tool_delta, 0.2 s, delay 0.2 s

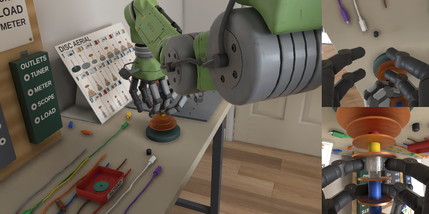R -32 415 860, -81 52 -29, 34 0 -94, 24, tips 18 -21 131, 18 20 131, -18 10 128, -18 -11 128. L -44 376 767, 1 100 0, -71 1 70, 29, tips 19 22 147, 18 -23 147, -18 -22 147, -18 22 147. Base. Camera 520, -2 44 90, 100 4 0

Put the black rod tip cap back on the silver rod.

R500500500500500500499t500500500i500500500m500500499r500502499 L500507582499499457501t500500500i500500500m500500500r500500500 B500500500
